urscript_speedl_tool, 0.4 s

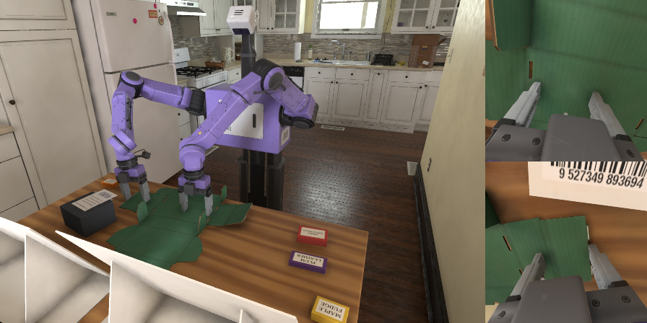R -390 566 959, 10 99 -4, -95 10 30, 71. L -163 568 882, 0 100 -1, -95 0 30, 80. Base. Camera 582, -1 41 91, 100 1 0

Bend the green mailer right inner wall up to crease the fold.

speedl(in_tool([-0.001, -0.029, -0.080, 0.26, 0.01, 0.00]), a=5) # right
rq_move(64) # right
speedl(in_tool([0.000, 0.000, 0.000, 0.00, 0.00, 0.00]), a=5) # left
rq_move(38) # left
set_base([0.000, 0.000, 0.000])
